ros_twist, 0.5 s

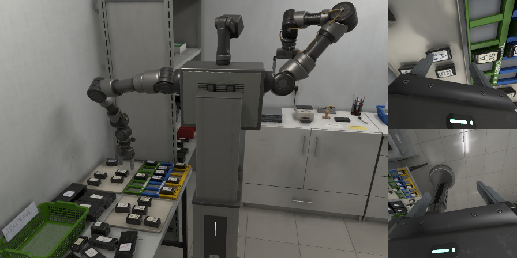R 339 -307 1389, 0 0 -100, 0 -100 0, 110. L 225 568 835, 0 0 -100, -47 -89 0, 86. Base. Camera -1336 -99 1729, 91 15 -37, 16 -99 -1

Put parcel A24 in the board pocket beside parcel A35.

right_twist: {linear: {x: 0.000, y: 0.000, z: 0.000}, angular: {x: 0.00, y: 0.00, z: 0.00}}
right_gripper: {position: 0.110}
left_twist: {linear: {x: 0.011, y: 0.060, z: -0.024}, angular: {x: 0.00, y: 0.00, z: 0.69}}
left_gripper: {position: 0.086}
cmd_vel: {linear: {x: 0.000, y: 0.000}, angular: {z: 0.000}}
